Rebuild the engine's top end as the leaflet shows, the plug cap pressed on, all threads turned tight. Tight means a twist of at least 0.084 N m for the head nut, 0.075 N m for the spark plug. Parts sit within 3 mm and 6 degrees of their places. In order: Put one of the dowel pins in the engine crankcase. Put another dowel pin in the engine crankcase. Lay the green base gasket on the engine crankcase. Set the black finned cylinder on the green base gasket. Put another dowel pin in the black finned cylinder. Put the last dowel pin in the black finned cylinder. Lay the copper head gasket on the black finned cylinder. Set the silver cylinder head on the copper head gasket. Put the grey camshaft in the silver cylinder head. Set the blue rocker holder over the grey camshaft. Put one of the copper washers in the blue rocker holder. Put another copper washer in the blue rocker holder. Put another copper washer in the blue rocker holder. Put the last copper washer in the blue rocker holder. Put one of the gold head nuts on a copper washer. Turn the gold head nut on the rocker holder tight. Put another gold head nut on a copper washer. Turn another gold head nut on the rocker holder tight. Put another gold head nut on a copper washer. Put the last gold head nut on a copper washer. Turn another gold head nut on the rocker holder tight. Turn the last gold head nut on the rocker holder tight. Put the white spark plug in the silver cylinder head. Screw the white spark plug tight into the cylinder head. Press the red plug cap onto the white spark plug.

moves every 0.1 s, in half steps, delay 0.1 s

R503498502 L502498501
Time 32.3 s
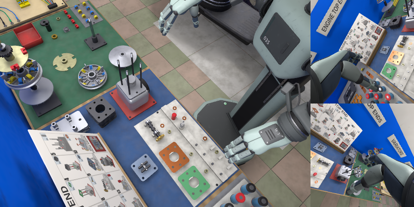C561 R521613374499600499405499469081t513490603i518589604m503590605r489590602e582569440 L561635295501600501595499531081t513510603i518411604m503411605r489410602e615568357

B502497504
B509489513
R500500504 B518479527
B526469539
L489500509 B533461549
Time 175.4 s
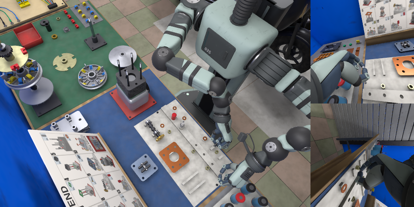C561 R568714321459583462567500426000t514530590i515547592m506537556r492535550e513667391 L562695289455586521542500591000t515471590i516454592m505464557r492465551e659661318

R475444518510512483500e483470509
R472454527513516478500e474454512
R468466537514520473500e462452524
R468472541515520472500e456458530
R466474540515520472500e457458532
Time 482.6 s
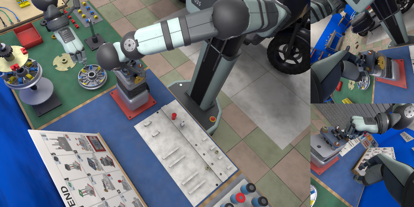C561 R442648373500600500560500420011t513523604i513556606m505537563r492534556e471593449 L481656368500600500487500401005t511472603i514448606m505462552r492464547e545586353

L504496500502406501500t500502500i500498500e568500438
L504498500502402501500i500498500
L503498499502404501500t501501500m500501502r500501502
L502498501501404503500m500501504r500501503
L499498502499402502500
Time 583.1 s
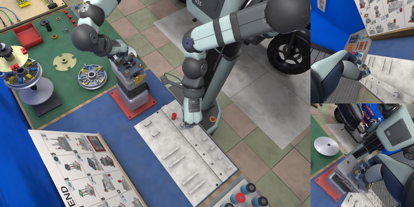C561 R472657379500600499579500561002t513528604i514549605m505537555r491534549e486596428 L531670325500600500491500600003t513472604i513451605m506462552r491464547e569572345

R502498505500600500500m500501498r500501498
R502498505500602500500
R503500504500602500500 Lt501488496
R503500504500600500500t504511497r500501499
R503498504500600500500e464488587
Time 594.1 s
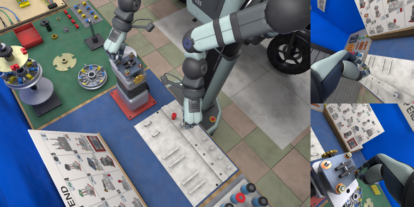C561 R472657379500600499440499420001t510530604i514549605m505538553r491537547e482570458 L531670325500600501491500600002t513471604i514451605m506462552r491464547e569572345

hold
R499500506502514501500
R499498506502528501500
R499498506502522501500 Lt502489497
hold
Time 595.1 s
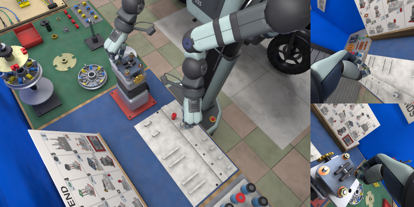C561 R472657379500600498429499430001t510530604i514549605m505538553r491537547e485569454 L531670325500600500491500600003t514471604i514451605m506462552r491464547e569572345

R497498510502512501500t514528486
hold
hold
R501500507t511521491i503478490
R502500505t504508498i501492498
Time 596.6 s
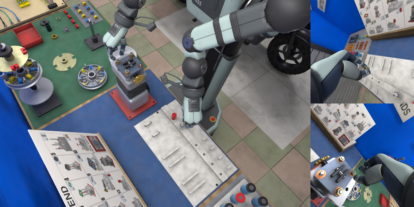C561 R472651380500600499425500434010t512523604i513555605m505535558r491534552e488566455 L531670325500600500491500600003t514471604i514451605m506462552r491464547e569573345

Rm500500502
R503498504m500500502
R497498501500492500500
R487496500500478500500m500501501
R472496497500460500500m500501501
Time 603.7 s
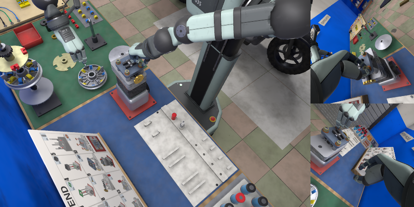C561 R442648373500600500560500420011t512523604i513556605m506536562r491534555e470592449 L493657377498600498575500434002t515470604i513449605m506462552r491464547e571575342

L504502502497604496500
L504500502497604496500
L504500502497604496500
L504502502497604496500
L505500503496604498500t499491497
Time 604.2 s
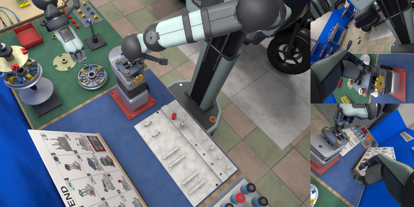C561 R442648374501600500560500420011t512523604i513556605m506536562r491534555e470592449 L492657377498600498489498401002t514470604i513449605m506462552r491464547e554578351

L505500503495604497500
L504500502495604497500
L504500502496602498500
L504500502497596496500
L504500502497562496500
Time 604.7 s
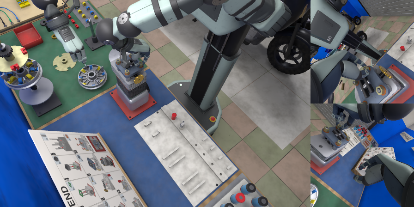C561 R442648374501600500560499420011t512523604i513556605m506536562r491534555e470592450 L493658377498600498412497453002t513471604i513450605m506462552r491464547e537579375

Lt501489496
hold
L505500498501500503500
hold
hold
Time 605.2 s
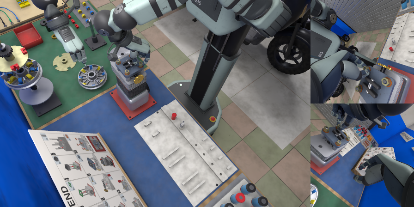C561 R442648374501600500560499420011t512523604i513556605m506536562r491534555e470592449 L493658377499600498402498478003t514471604i514451605m506462552r491464547e534579383

L504498500t500491497i501509497e494514490
L504494500t500496499i500503499
L503488499t499500500i500499500
L503484499500492500500t500501500
L504488502500456500500
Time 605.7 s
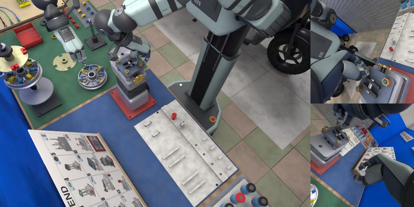C561 R442648374501600500560499420011t512523604i513556605m506536562r491534555e470592449 L493657377499600498402498478004t514472604i513449605m506462552r491464547e534579382

L504496500501418503500t500501500i500499500
L504500497503400504500t500503500i500497500m500500501r500501501
L505500496503396504500t500504500i500496500m500500502r500501504
L505498498503396504500m500503504r500501504
R505498503 L504498502503396504500m500501505r500501504
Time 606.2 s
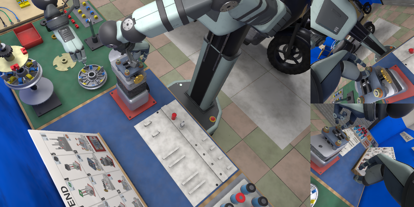C561 R442648374501600500560499420011t512523604i513556605m506536562r491534555e470592449 L493656377499600497439497420008t513475604i513447605m506462553r491465549e543577364

L504498502503396504500i499499500m499501506r500501503
L504498502503396504500t499500500m499500505r500501503
L502498501503396504500m500500502r500500503
L500498500501396503500m500500502
L500498500501396503500e553488480
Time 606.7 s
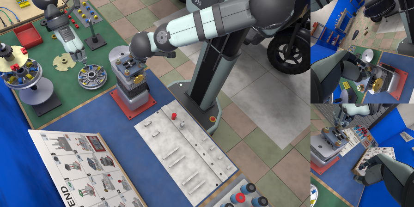C561 R442648374501600500560500420011t512523604i513556605m506536562r491534555e470592449 L493655377499600497532498405010t513477604i513445605m505464560r492466554e563573349

L501498503503396504500
L501496503503398504500
L501498503501396503500
L498498504501396503500
L498498504502396505500e456464576
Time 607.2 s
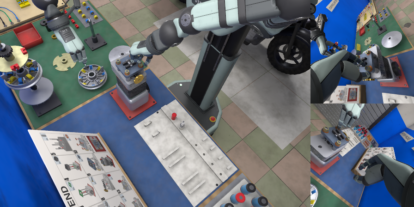C561 R442648373500600500560500420011t512523604i513556605m506536562r491534555e470592449 L493655377500600497596500473010t512477604i513445605m505464562r491466555e572566350

L498498504502396505500
L500498504503396504500
L501498503503396504500e431494611
L502498501503394504500
L502498501501394503500
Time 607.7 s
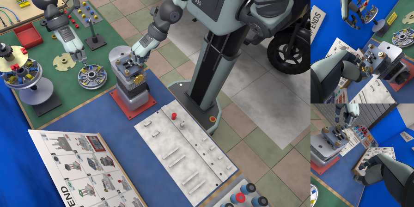C561 R442648374501600500560499420011t512523604i513556605m506536562r491534555e470593449 L493655377499600498578502563010t512477604i513445605m505464562r491466555e557559376

L503500499501402503500
L504508497504438500500
L505514496506478497500
L505510494
hold
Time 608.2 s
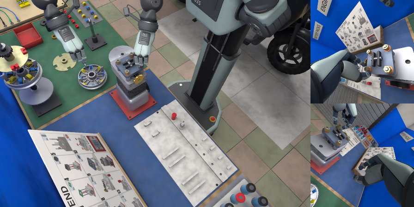C561 R442648374501600500560499420011t512523604i513556605m506536562r491534555e470593449 L493657377501600500521500598010t512477604i513445605m505464562r491466555e546564390

hold
hold
hold
hold
Lt500497500i500503500
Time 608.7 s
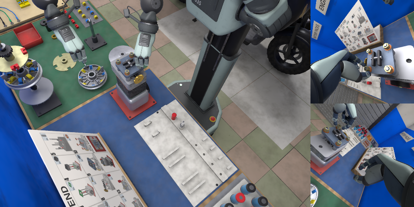C561 R442648374501600500560499420011t512523604i513556605m506536562r491534555e470592449 L493657377501600500522500598010t512477604i513445605m505464562r491466555e546565390

L502500501t500496500i500505500
Lt500496500
Lt500496500i501505500
Lt500498500
L503498499500502500500t501497499i501504499
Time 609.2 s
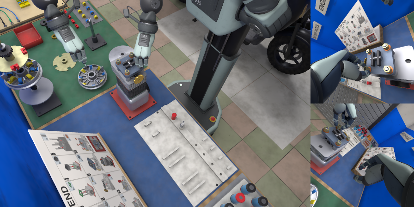C561 R442648374501600500560499420011t512523604i513556605m506536562r491534555e470592449 L493657377501600500522500598004t512473604i513449606m505464562r491466555e546565390

L503498499500512500500t501493498i501508497m500500498r500500498
L503498499500528500500t501490497i501510496m500500497
L503498499502562501500r500500497
L503498499502594501500t501488496i502510496m500500497
L504498500502608501500i502510497r500500498e559486400
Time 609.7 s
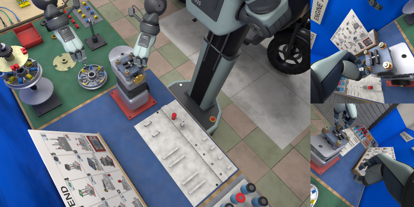C561 R442648374501600500560499420011t512523604i513556605m506536562r491534555e470592449 L492657377501600500545499589002t513472604i513451605m505464559r491466553e549562386

L504498500500610500500m500500497r500500498
L503498499499606502500t501490497r500500498e563514391
L503498499499604502500e559524404
L503498499500606500500i501511496m500500498r500499498
L503500499500610500500
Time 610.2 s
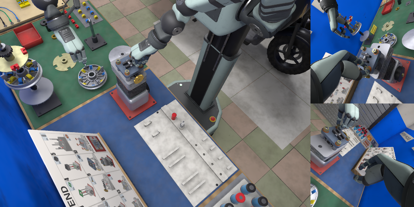C561 R442648373501600500560500420011t512523604i513556605m506536562r491534555e470593449 L493657377501600500599499512002t514471604i514451606m505464556r492466550e566562359

L503500499500612500500
L504500497500612500500m500499498r500499498
L503500499499614497500
L503500499499614497500
L504500500498614499500t498492497r500499499
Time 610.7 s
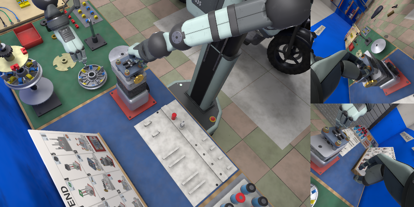C561 R442648374500600500560500420011t512523604i513556605m506536562r491534555e470592449 L492657377500600500561500421002t514471604i513450606m505463553r491464547e566572347

L504500500498612499500
L504500500499612497500
L504500500499614497500
L504500500499614497500
L504498500498614499500
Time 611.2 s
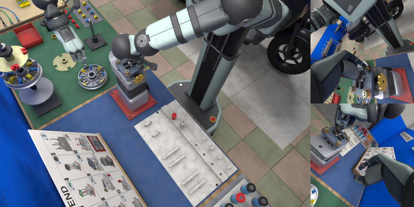C561 R442648374500600500560500420011t512523604i513556605m506536562r491534555e470592449 L492657377500600501463501407002t513471604i513450606m505463553r491463546e547579357

L504498500498614499500
L504498502498608499500
L504498500498574499500
L503498499498530499500
hold
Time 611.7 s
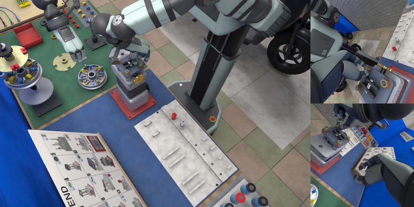C561 R442648374501600500560499420011t512523604i513556605m506536562r491534555e470592449 L493657377501600500403501476002t512471604i513450605m505463553r491463546e534583377

hold
Lt501492498i502510497
L504496500t501497499i501504499
L504490500t501500500i500500499
L503488499499492502500t500501500i499499500
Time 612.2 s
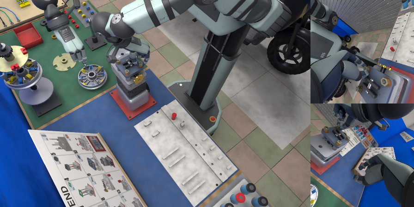C561 R442648374501600500560499420011t512523604i513556605m506536562r491534555e470592449 L493657377501600500402501478003t512472604i513450606m505463553r491463546e533583378

L503490499499456502500
L504496500502418501500t500501500i500499500
L505500498502400501500t500503500i500499500
L504500497500396500500t500503500i500497500
L503498499500396500500
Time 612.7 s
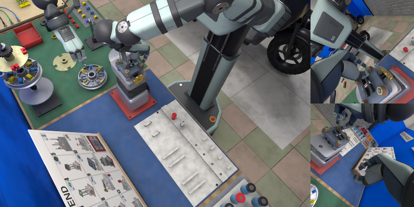C561 R442648374501600500560499420011t512523604i513556605m506536562r491534555e470592449 L492656377501600500425500434006t512473604i513448606m505463553r491463546e539581366

L504498502500396500500i500498499e567484431
L504498502500396500500
L504498500499396502500i500499500m500501504r500501504
L502498501499396502500t501501500m500501506
L502498501500398500500m500501507r500501504
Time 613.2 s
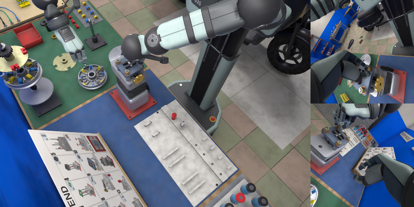C561 R442648374501600500560499420011t512523604i513556605m506536562r491534555e470592450 L493656377501600500513500401009t512475604i513445605m505463554r491464547e558575350

L500498500500398500500r500501504
L499498502499396502500t500501501m500500504r500501504
L501498503499396502500m500500502r500501504
L501498503499396502500
L499498502500396500500m500499501
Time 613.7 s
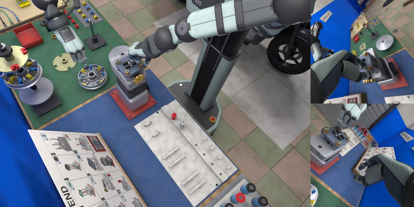C561 R442648373501600500560500420011t512523604i513556605m506536562r491534555e470592449 L493656377501600500589499454010t512477605i513444605m505464562r492466554e571568348

L498496504500396500500
L498498504499396502500e445466598
L500498504499396502500
L500498504500394500500
L501498503500394500500
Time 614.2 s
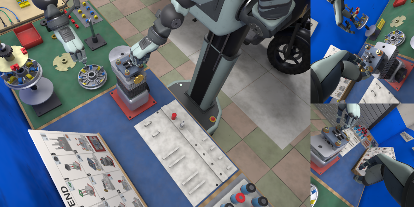C561 R442648374501600500560500420011t512523604i513556605m506536562r491534555e470592449 L493656377501600500588499547011t512477605i513444605m506463562r492466555e561559371

L502500501499394502500
L503502499499402502500e438538554
L504508500499438502500
L505514498e474524493
hold
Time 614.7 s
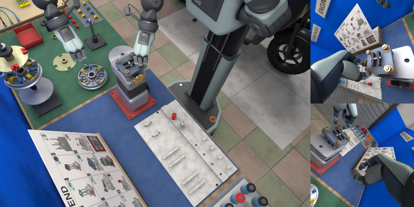C561 R442648374501600500560499420011t512523604i513556605m506536562r491534555e470593449 L492656377501600500523500597011t512477605i513444605m506463562r492466555e546564390

hold
L504500500500500500500
L504500502
Lt500497500i500502500
Lt500494500i500505500
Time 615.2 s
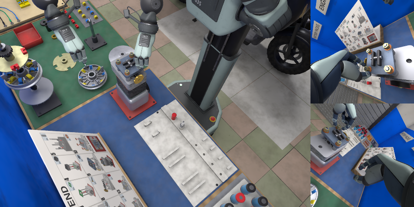C561 R442648374500600500560499420011t512523604i513556605m506536562r491534555e470592449 L493658377501600500521500598011t512477605i513444605m506463562r492466555e545566388

L502498501t500494500i500506500
Lt500495500i500506500
Lt501495498i501504498m500500499
Lt501491497i501507497m500500497r500500498
Lt501490496i501508496
Lt501490496i501509497m500500497r500500498
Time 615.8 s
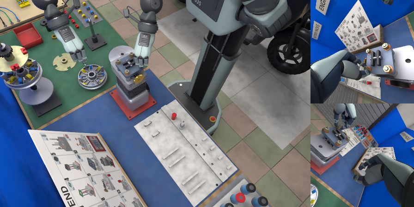C561 R442648374501600500560499420011t512523604i513556605m506536562r491534555e470593449 L493658377501600500521500598002t512471605i513450605m506463561r492466554e545566389

Lm500500497r500500498
Lt501490497r500500498
L504498500500502500500m500500497r500500498
L504498500500512500500r500500498
L503498499502528501500
L503498499502562501500m500500498r500500498
L504498497500594500500
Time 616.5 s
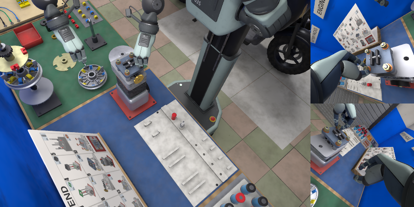C561 R442648374501600500560499420011t512523604i513556605m506536562r491534555e470593449 L493658377501600500531500595002t512471604i513450605m506463556r492466550e547564387

L504498497500608500500m500500498r500499498
L504498497502610501500
L503498499500608500500e567510393
L503498499500608500500m500499499r500499499e559512418
L503498499500610500500
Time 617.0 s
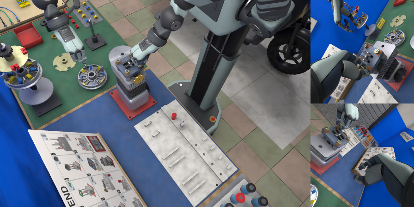C561 R442648374501600500560500420011t512523604i513556605m506536562r491534555e470593449 L493658377501600500595499530002t513471604i513450605m506463554r492465548e563561364

L504498500500612500500
L503500499500612500500
L503500499501612498500
L505500503501614498500
L503500504500614500500t498493497i502511496r500500499
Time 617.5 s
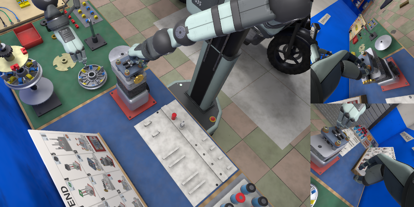C561 R442648373500600500560500420011t512523604i513556605m506536562r491534555e470592449 L493657377501600500575499434002t514469604i513448605m506462553r492464547e568570348

L504500502500612500500
L505500503500612500500
L505500503500612500500
L506500501498612499500
L506498501498612499500
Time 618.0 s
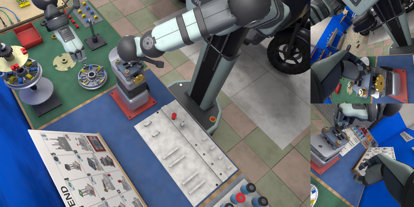C561 R442648374501600500560500420011t512523604i513556605m506536562r491534555e470592450 L492658377500600500480500402002t512470604i513449605m506462553r492464547e550577355

L506498501499612497500
L506498501501612498500t503492498
L506498501500606500500
L506498501500568500500
L505498498500526500500
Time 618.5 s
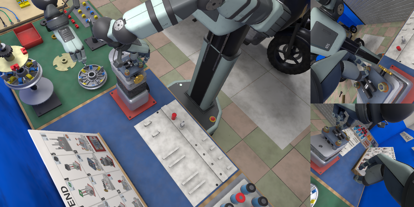C561 R442648374501600500560499420011t512523604i513556605m506536562r491534555e470592450 L492658377501600500406501467003t512471604i513450605m506462553r492464547e534583375

L505498496500504500500t500489497
hold
hold
L504498500t502492498i501507498
L504496500t501497499i500503499
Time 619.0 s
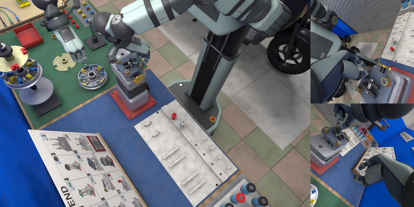C561 R442648374501600500560499420011t512523604i513556605m506536562r491534555e470592449 L492658377501600500402501479002t511471604i513450605m506462553r492464547e533583378

L504490500t500501500i500500499
L505486498500492500500i500499500
L504490500499456502500t500501500
L504496500499418502500t500501500i500499500
L505500498500400500500t501504500i500497500m500501502r500501503
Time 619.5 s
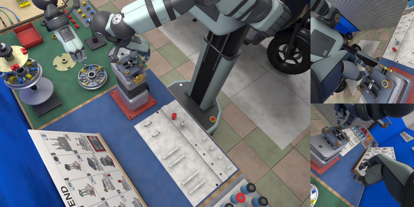C561 R442648374501600500560499420011t512523604i513556605m506536562r491534555e470592449 L493656377501600500406501465004t511472604i513449605m506462553r492464547e535582375

L504500497502396501500t501504500m500501503r500502505
L503498499502394501500i500497501m500501506r500502505
L504498500500396500500m500500504r500501505
L504498502500396500500r500500504e571480442
L504498502499396502500m499500502r500500503
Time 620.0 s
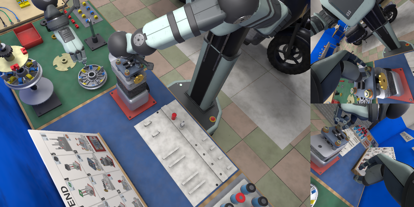C561 R442648373501600500560500420011t512523604i513556605m506536562r491534555e470592449 L493656377501600500475500403010t512476604i513445605m506463558r492466552e549577356

L502498501499398502500i499500500
L502498501500398500500m500500502
L500498500500396500500m500500502e555482486
L499498502499396502500
L501496503499396502500m500500502
